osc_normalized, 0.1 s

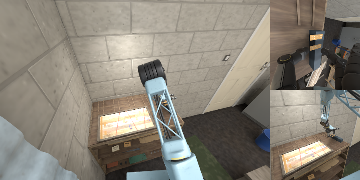R 796 -178 86, 13 -57 -81, 18 -79 59, 39, tips 0 -32 176, 30 122 159, 0 30 178, -30 125 157. Base. Camera 27 199 885, 79 -4 -61, -5 -100 0

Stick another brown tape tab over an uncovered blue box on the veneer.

[0.005, -0.017, -0.022, 0.000, 0.000, 0.000, 0.61, 0.000, 0.010, 0.000, 0.000, 0.000, 0.000, 0.000, -0.011, 0.000, 0.000, 0.000, 0.000, 0.000, 0.000, 0.000]
